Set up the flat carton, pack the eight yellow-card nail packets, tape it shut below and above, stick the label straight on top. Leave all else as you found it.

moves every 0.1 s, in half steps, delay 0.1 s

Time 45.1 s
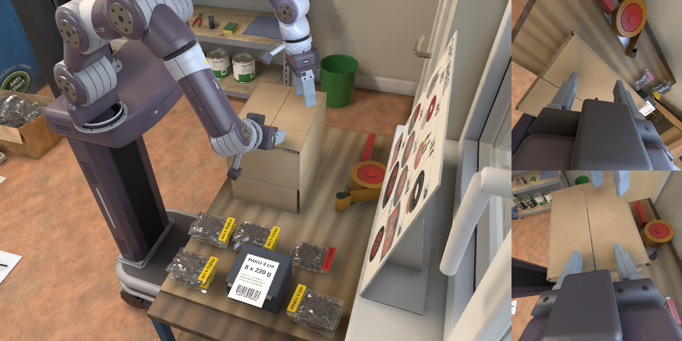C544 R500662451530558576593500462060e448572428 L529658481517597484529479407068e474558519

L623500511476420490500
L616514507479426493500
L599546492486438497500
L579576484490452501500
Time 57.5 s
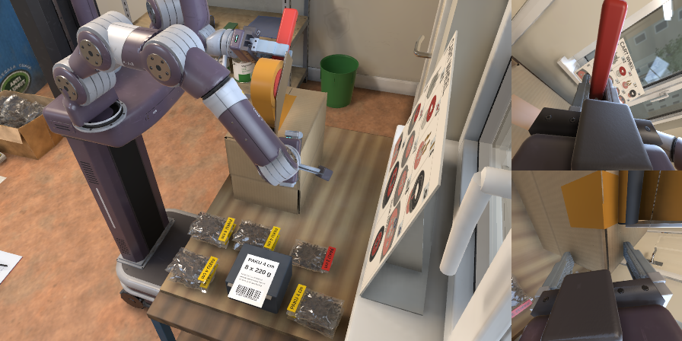C544 R515674443519561577515421559094e460592423 L515624480592502461476424439027e452558517

L540530598486496506500
L540528598487498507500
L540526598489498506500
L542522596491498503500
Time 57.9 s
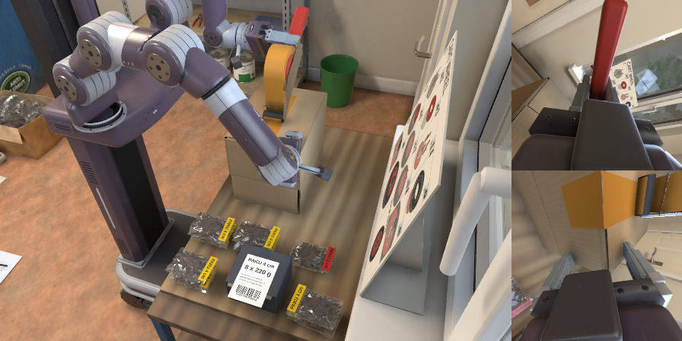C544 R515674443519561577515421559094e460592423 L523630502592501461481414453027e464562528

L540520595494498503500
L539518594496498501500
L537518592496498501500
L538518589496498501500
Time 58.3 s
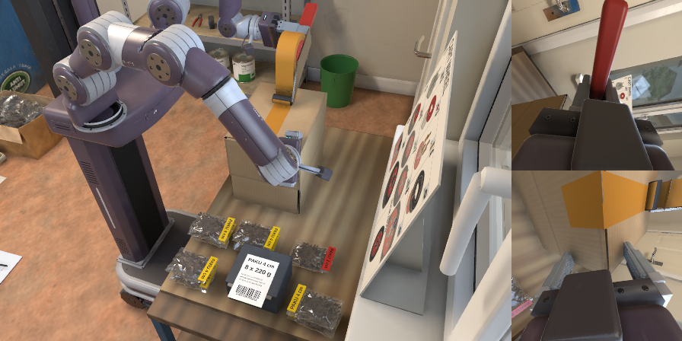C544 R515674443519561577515421559094e460592422 L531635523592501461484409461027e474566546

L533516582496496501500
L531518571494496503500
L525520557493498504500
L519524545490498504500
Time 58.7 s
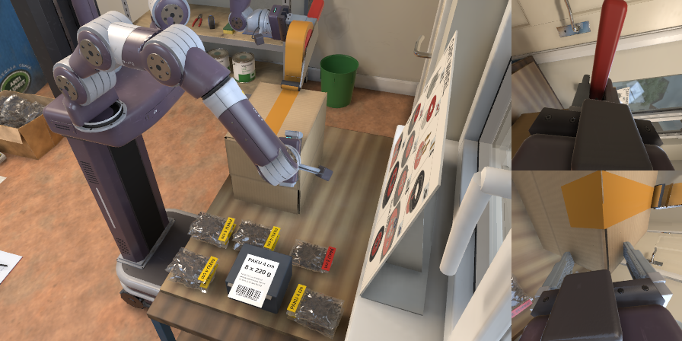C544 R515674443519561577515421559094e460592422 L538638541592500461487406469027e477571561

L511532526490498504500
L506538509486500506500
L500540494487500504500
L497540489491500503500
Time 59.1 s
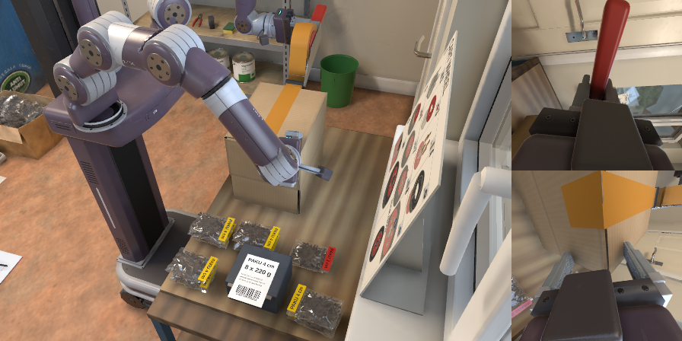C544 R515674443519561577515421559094e460592422 L541647548592500461491403478026e483580568

L496546487493500504500
L494550489490500504500
R496522501 L494552489489500506500
L497550491
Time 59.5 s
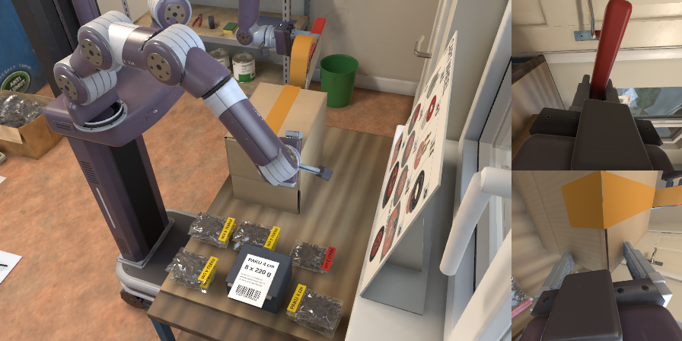C544 R515674443519561577515421559094e460592422 L541657547593499462491402480027e488591570

L501534507491502506500
L508514526
L515500541
L518496544497498500500
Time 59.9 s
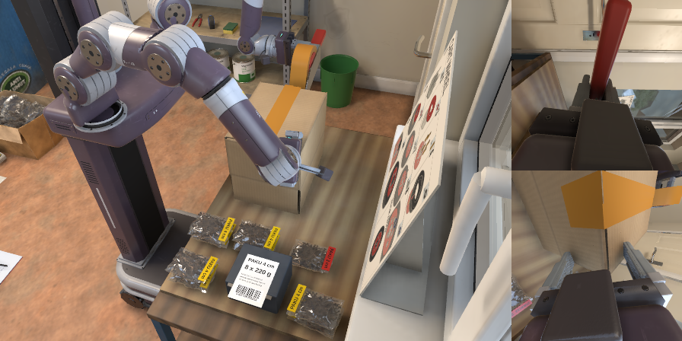C544 R515674443519561577515421559094e460592422 L542663550592500461493402483026e489595573

L511494528
hold
hold
hold
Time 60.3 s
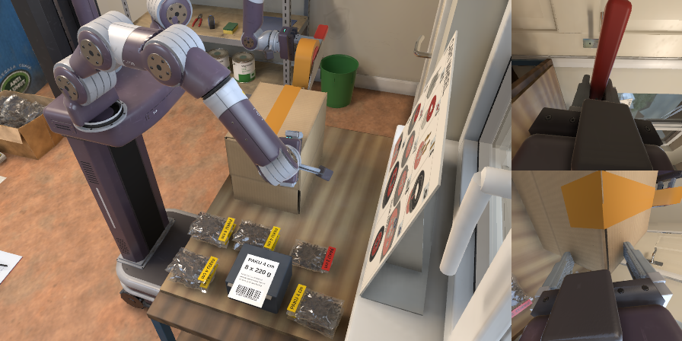C544 R515674443519561577515421559094e460592422 L544663556592500462493402484026e487595577

hold
hold
L497498497
hold
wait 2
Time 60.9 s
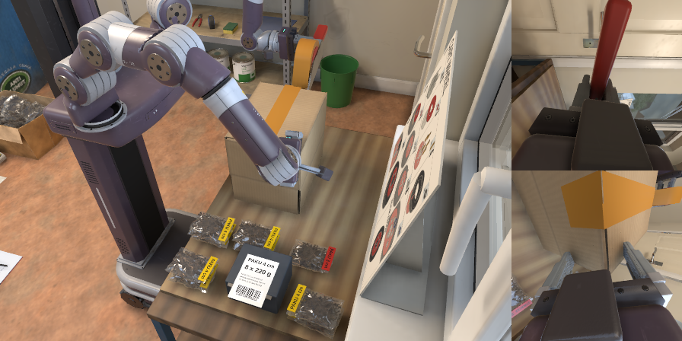C544 R515674443519561577515421559094e460592422 L544663556592500462493402484026e487595577

R494502497 L537512489497478514500
R489482489 L574526481498456527500
R478476460 L589534471501450533500
R462480433 L587534468504454535500
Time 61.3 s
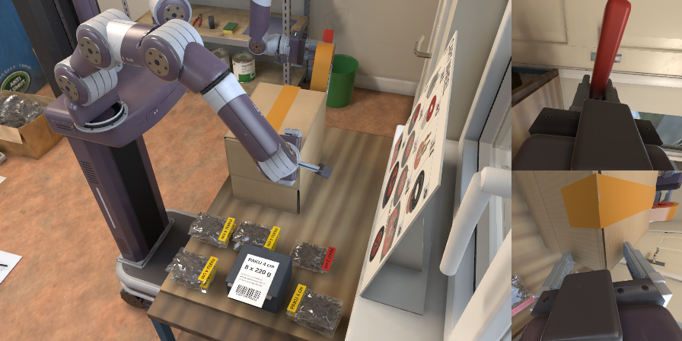C544 R514672441519563575516423561094e459590423 L555667554598512482509402484026e492593567

R452488426500500500500 L588536461503470542500
R451494433504500499477 L594540455500486548500
R456514464520504494500 L589542448497500554500
R459534498535506490460 L577542441494510557500
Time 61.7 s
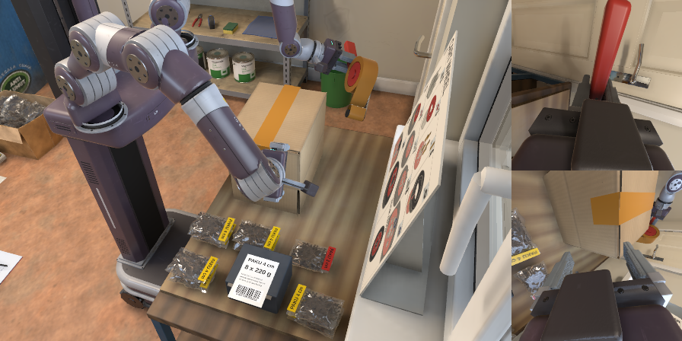C544 R505671427520561576516421559080e454588415 L576677546590543501542411484026e498588546

R459546521545508486475 L550538428495514558500
R457548528551508483468 L523536418498514558500
R460548531550508485500 L496534405501516558500
R467546532543508486500 L477534397502516557500
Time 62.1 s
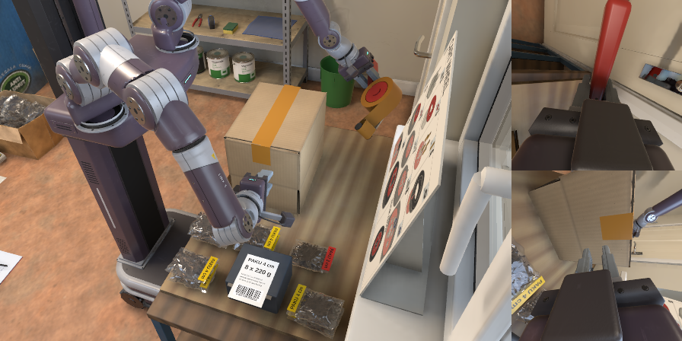C544 R497681431530530591510405528022e451604406 L585687530563578494575437479026e503589539

R478540541527506490500 L464534387505518557500
R488532545513502496500 L461534384505518554500
R496518532 L461536395503512537500
L464542401498504518500
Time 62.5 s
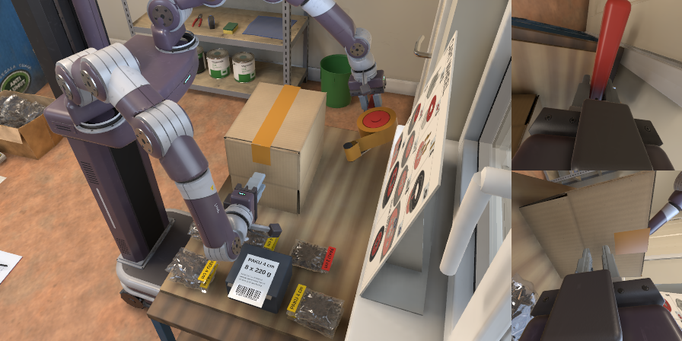C544 R493689439534512593505401511022e452619405 L579695507526596494590473466026e507599527

L463544402497502511500
L465542405497502511500
L471548419496502510500
L478550440
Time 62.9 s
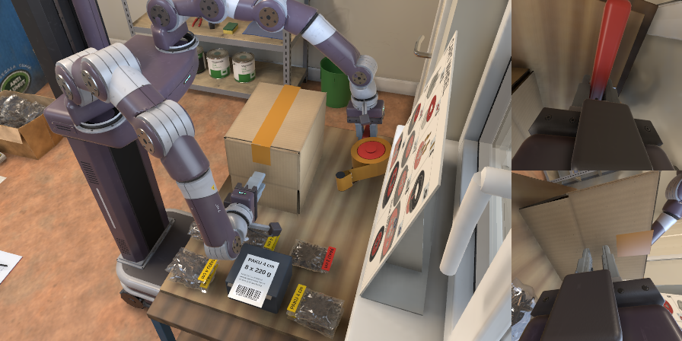C544 R493689440534512593505401511022e452620406 L571707485515599495592484465026e506617513

L486544466496500501500
L493534484497500500536
L497520494
hold
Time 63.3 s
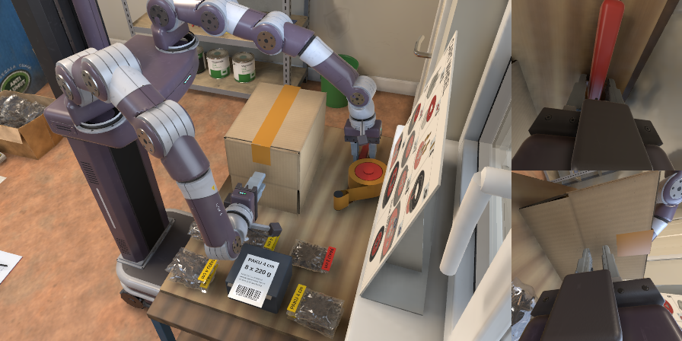C544 R493689440534512593505401511022e452619406 L570714480515599494592484465053e505626510

L496500501
hold
hold
hold
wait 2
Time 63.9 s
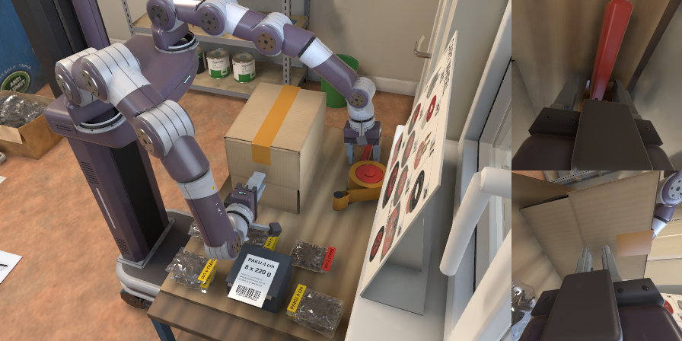C544 R493689440534512593505401511022e452620406 L569715479515599493592484465062e505627511

L499498504
R499498504 L496496507
hold
hold
hold
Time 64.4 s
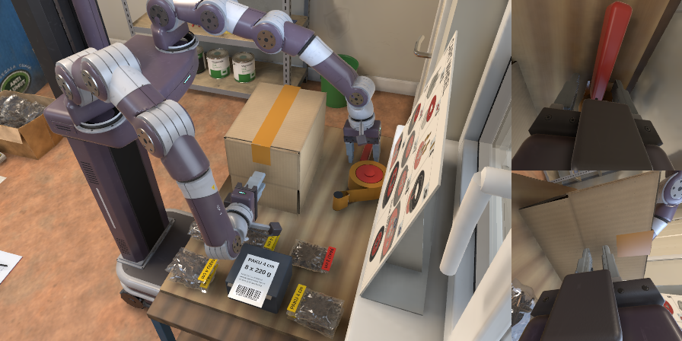C544 R493689440534512593505401511022e452619406 L569714480515599493592484465062e505625511

hold
L507462524
L517428551501500499500
L525430574500500494500
L529452589501498493500
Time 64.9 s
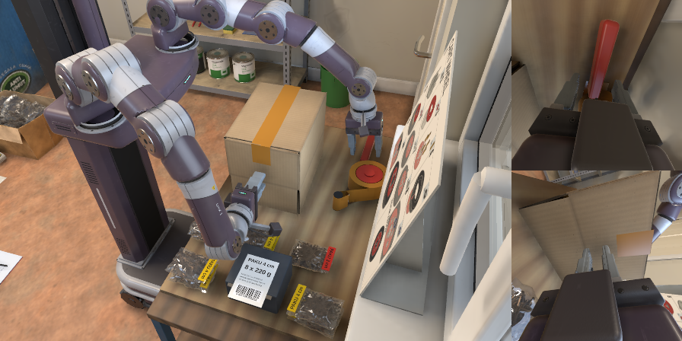C544 R493689440533512593505401511022e452620406 L571707485515599493592483465062e506617513

L535468601501498493500
L537476604503500492500
L536478605501500490500
L532476598503502486500
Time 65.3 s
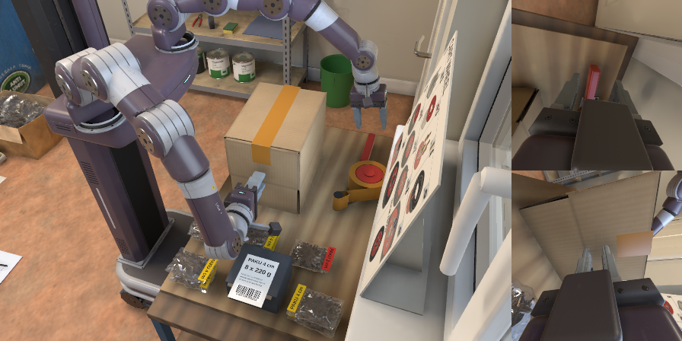C544 R493689440534512593505401511022e452620406 L579700505521598494591478465062e509608524

L509470564504522468500
L484464527507544451500
L474466508510540456500
L482480504510526470500
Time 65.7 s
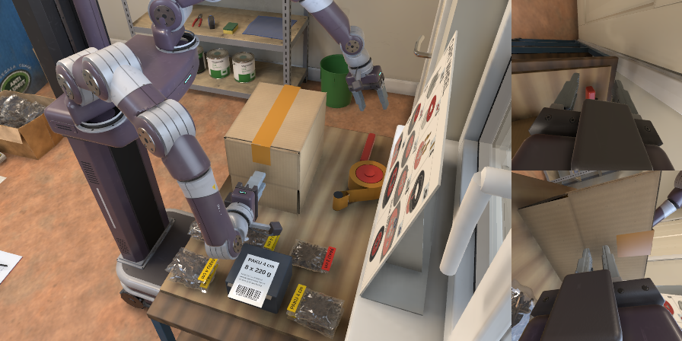C544 R493689440533512593505401511022e452620406 L581694519542590491577460450062e506595533

L493490501509520477500
L496492504507518479500
L491490506507518479500
L487488504509518477495
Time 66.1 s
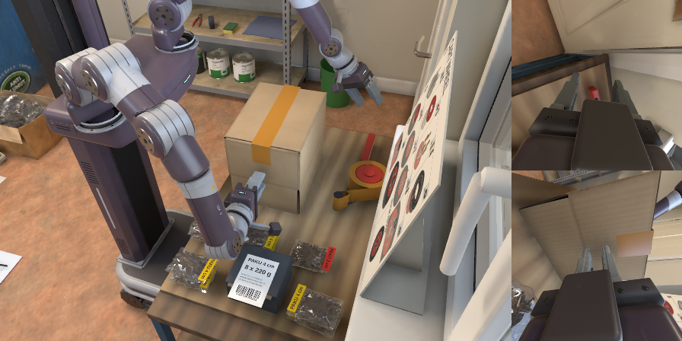C544 R493689440533512593505401511022e452620406 L579691520557581490558451435062e502591533

L484488504512518475500
L480488506516516473500
L480488506517516472500
L482490504514518472500
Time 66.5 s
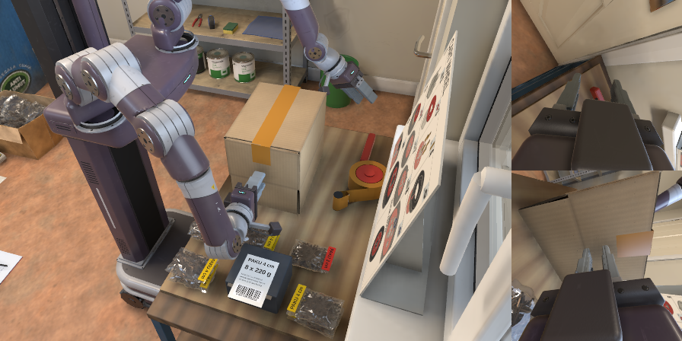C544 R493689440534512593505401511022e452620406 L576689521570570488539448424057e499589534

L473490504520522463495
L456486507533526448500
L441484508544532442495
L432488508554538449500
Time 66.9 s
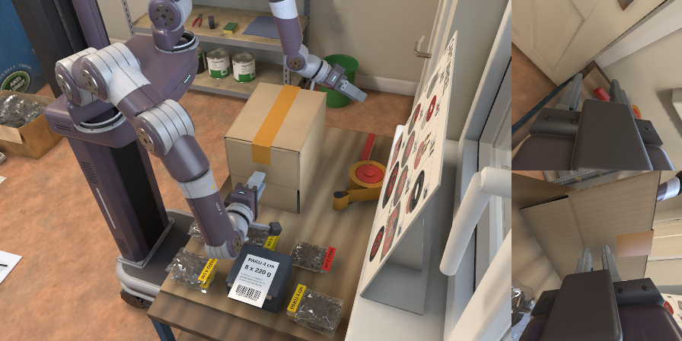C544 R493689440533512593505401511022e452620406 L570687522585550486512456411052e497592534

L432494505554546461495
L434498501550558471500
L436500498543568472495
L438498497534572472500
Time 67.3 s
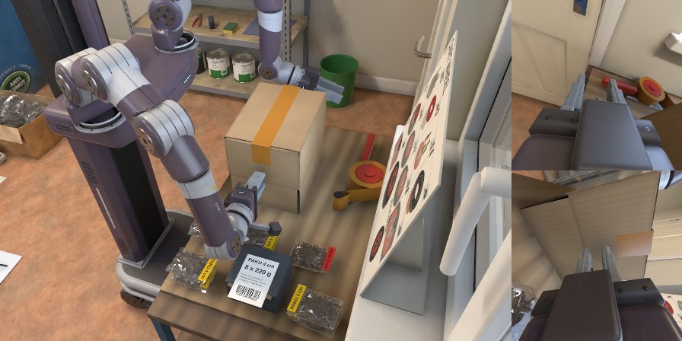C544 R493689440533512593505401511022e452620406 L555685522590531470470495405042e496599540

L439498492527576471496
L439498492519578468500
L439498495514580463497
L439496498510578462500
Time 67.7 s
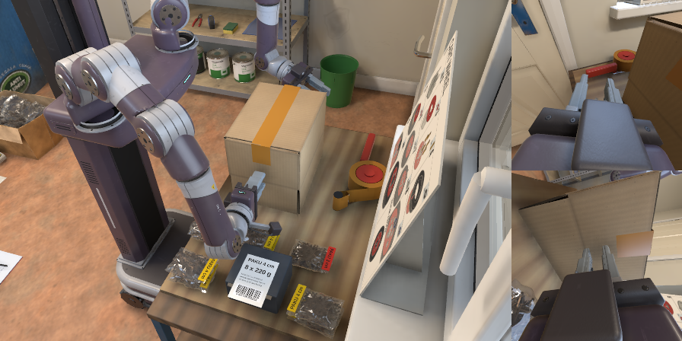C544 R493689440534512593505401511022e452620406 L542684521570523432428525435033e496603559

L448498495507570456500
L460502488505560448500
L472504483502550442496
L475504480499546439500
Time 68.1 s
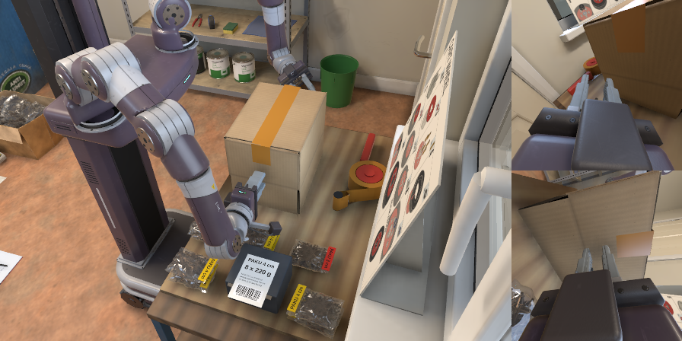C544 R493689440534512593505401511022e452620406 L532684519533511406420555478030e497611568

L475504480499544439500
L475506480500544441500
L473506481500544441497
L473506481500544441500
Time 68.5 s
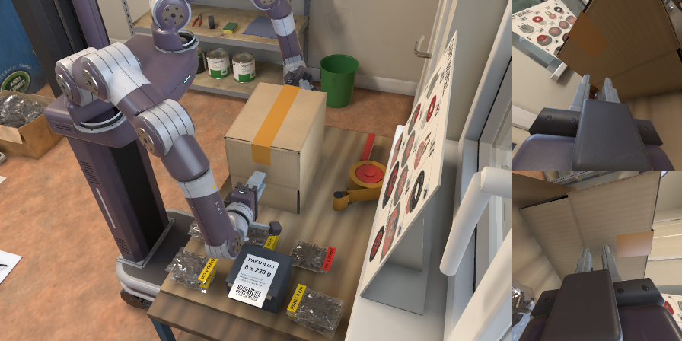C544 R493689440534512593505401511022e452620406 L527685515503503400449586501026e500621566

L475508483500544441500
L476510484499544442500
L480508489499534453500
L489502494500518477500
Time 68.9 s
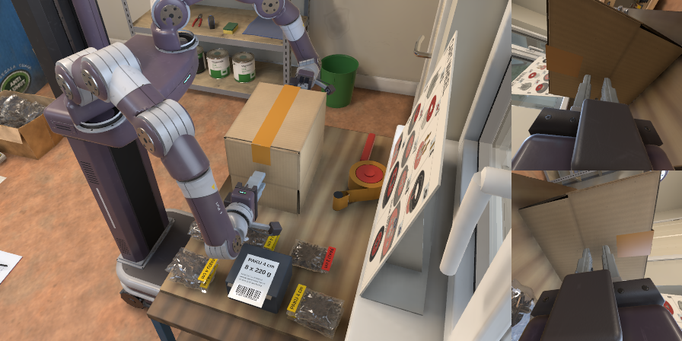C544 R493689440534512593505401511022e452620406 L522688511472509404494599512023e502624560

hold
hold
hold
hold
